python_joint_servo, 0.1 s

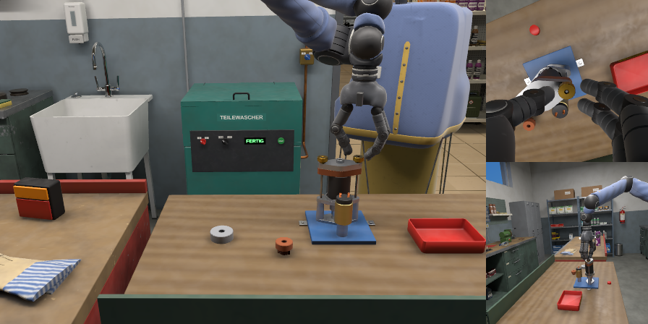R joints 122 13 -110 111 -67 25 90, 641 85 216, 0 0 -100, -15 99 0, 33, tips 0 -29 176, 15 28 178, -15 27 178. Torso joints 673. Base. Camera 1693 437 578, -78 -53 -34, -56 83 -2
arm.servo_j([2.132, 0.219, -1.917, 1.939, -1.169, 0.429, 1.563])
arm.gripper.move(0.033)
arm.move_thumb(0.000, -0.029, 0.176)
arm.move_index(0.015, 0.028, 0.178)
arm.move_middle(-0.015, 0.027, 0.178)
torso.move(0.673)
base.move(0.000, 0.000, 0.000)

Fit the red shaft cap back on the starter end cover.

arm.servo_j([2.163, 0.229, -1.922, 1.954, -1.158, 0.445, 1.430])
arm.move_thumb(0.000, -0.028, 0.176)
arm.move_index(0.015, 0.027, 0.178)
